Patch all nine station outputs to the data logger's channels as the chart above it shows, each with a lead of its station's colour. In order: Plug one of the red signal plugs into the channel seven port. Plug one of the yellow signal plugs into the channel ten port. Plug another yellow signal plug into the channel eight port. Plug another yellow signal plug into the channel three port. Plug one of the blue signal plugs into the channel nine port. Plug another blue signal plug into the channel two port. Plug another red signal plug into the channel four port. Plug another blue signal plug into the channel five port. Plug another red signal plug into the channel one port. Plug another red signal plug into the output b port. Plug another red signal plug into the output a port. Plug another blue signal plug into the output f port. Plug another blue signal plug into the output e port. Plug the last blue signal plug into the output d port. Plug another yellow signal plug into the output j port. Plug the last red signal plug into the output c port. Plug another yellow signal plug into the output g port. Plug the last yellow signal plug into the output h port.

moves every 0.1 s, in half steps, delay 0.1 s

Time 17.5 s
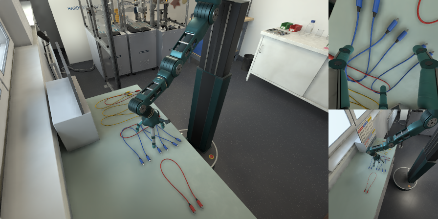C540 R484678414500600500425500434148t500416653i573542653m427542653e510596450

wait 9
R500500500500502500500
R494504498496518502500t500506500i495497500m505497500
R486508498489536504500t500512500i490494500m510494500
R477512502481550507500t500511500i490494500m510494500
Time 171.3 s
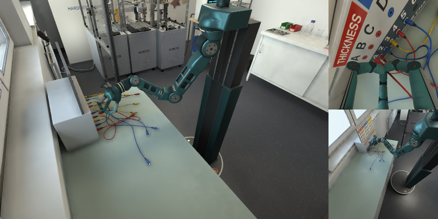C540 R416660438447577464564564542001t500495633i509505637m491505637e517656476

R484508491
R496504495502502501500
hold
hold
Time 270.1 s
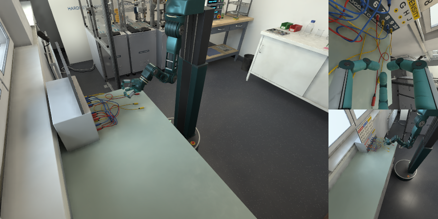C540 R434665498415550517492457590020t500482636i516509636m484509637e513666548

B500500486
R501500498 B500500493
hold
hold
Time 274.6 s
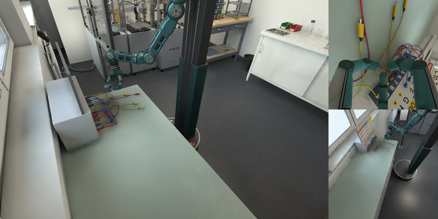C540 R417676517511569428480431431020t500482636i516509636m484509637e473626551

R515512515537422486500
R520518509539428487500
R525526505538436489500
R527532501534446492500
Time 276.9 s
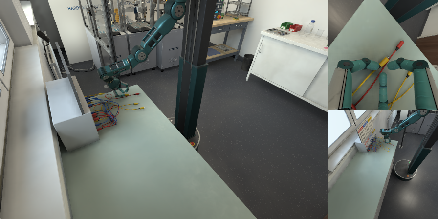C540 R430689522558581507551471419023t500480636i517510636m483510637e461613529

R523518499
R515516502
R506510501
hold
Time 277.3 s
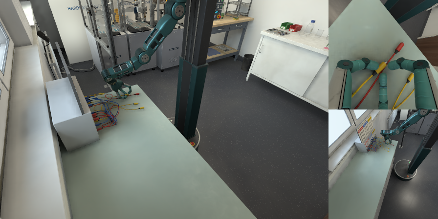C540 R434692522558581507551471419023t500480636i517510637m483510636e466617530

R501506503
R495506504
R491508504t500499501
R487510502t500502501i498499500m501499501
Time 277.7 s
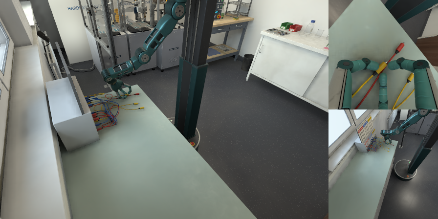C540 R434692523558581507552470420023t500481636i517510637m483510636e466617530

R490512501t500504501i496497500m503498501
R493514501t500504501
R497514501t500504501i496497500m503498501
Rt500498501i496497500m499501501
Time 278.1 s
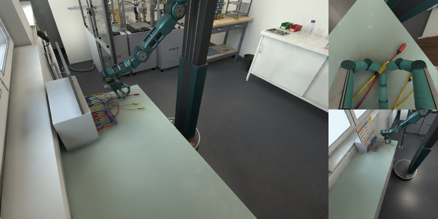C540 R432692523558581507552471420014t500485636i514508637m487508636e463614529

R501506503501500498500t500498500i496497500
R501500503t500501499i499500499m501500500
R501494503t500505498i496498497m504498498
R499490502t500505498
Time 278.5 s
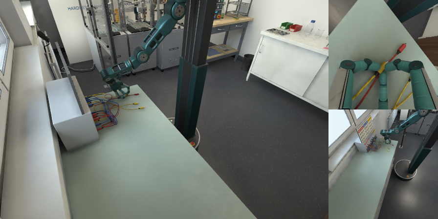C540 R432692523558581508552471420012t500485636i511506636m487508636e464615529

R491490500m505497497
R486492497t500505497i497498498m506496496
R489488499t500506497i497498498m507496496
R493482501t500506496i497498498m508495495
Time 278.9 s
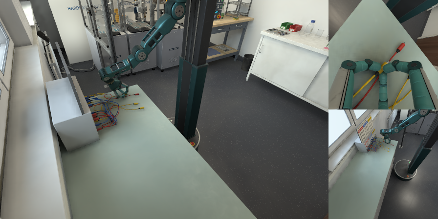C540 R430690522558581508552471420009t500486637i507504634m486508637e461613529

R496480500t500507496i497498498m509495494
R496480500i498499499
R498486499t500508495i498499499m510494493
Rt500508494m511493492
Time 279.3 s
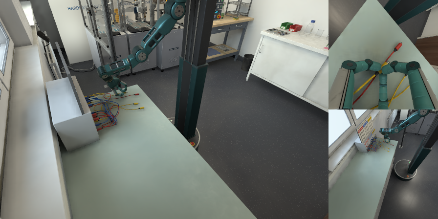C540 R429686522558581508551471419007t500486637i505503632m486508637e462614529

R500500500t500509494i498499499m512493491
Rt500509493
Rt500510493i498499499m513492490
hold
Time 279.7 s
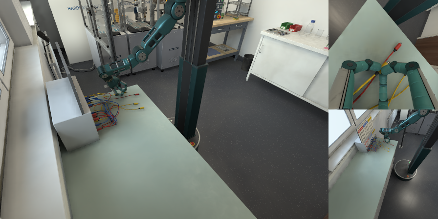C540 R429686522558581508551471419006t500486637i503502631m486508637e462614529

R500506500
R500518500
R498526499t500510492i499500500m514491489
R498528499
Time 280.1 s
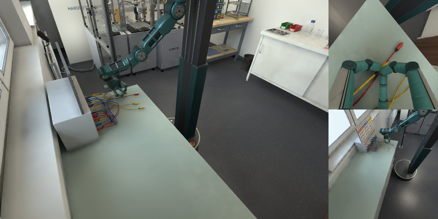C540 R429688522558581508552471419006t500486637i503502631m486508637e461613529

R500520500t500505496m507495495
Rt500500501m501500500
Rt500499500i501501500m499500500
Rt500498500i502501500m498501500
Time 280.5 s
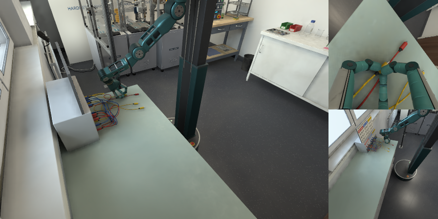C540 R429691522558581508551471419006t500486638i503502631m486508637e458609527

Rt500497499i503502500m497502500
Rt500497500i503502500m497502500
Rt500497500i508505503m497502500
Ri509505504m498501500
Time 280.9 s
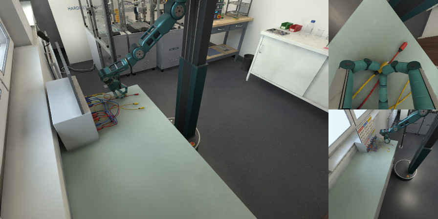C540 R429691522558581508552471419012t500483637i506503631m484509637e458609528

Rt500499499i508505504
Ri505503503
hold
Rm500500501
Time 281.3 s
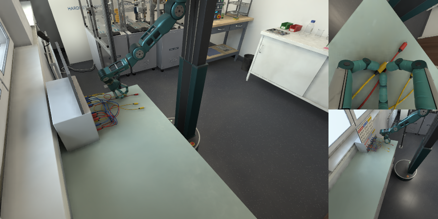C540 R429691522558581508552471419020t500481636i515508635m483510636e458609528

hold
hold
Ri501500501
hold
R498498499
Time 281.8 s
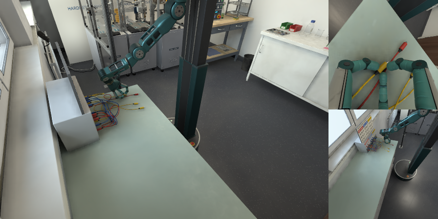C540 R429691522558581508552471419020t500481636i515509636m484509637e458609528

R494494499
R489486499
R488480498
R494478490500498500500m501500499
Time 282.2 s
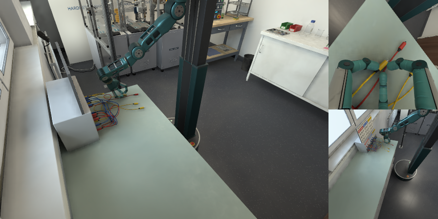C540 R427689522558581508551471419021t500481636i516509636m484509637e457608527

R507476479
R528472458501498498500
R548472435499496497500
R559484423
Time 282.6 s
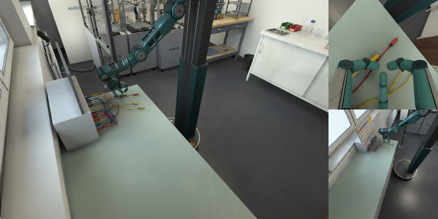C540 R430684515558581509553471420020t500481636i516509637m484509636e461611526

R561500424500496500500
R552510435
R544518449
R529518468
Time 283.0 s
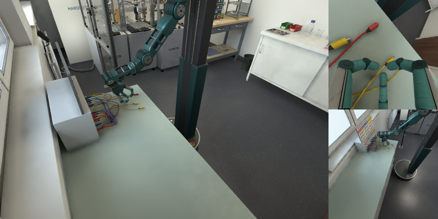C540 R443684500558581510555471422020t500481636i516509637m484509636e470615519

R518514485500498500500
R510508494
R505504498
hold
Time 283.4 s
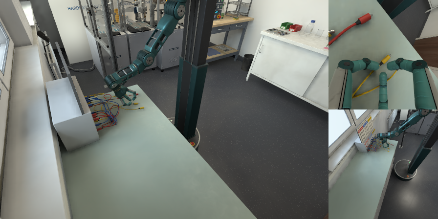C540 R447687496558581511556471422020t500481636i516509637m484509636e472615516

hold
R510514503498502499500
R520528504
R523530504500502500500
R520524502t500503500i498499500m502499500
